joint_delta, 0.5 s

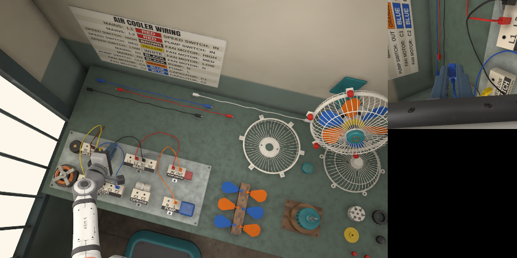R joints -34 7 116 -69 27 -8, 579 233 158, 79 1 -62, -61 -12 -78, 11. Torso joints 353. Base. Camera 427 -116 1255, 26 6 -96, 24 -97 0

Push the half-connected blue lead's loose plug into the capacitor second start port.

R500501500501500499489 B483500500
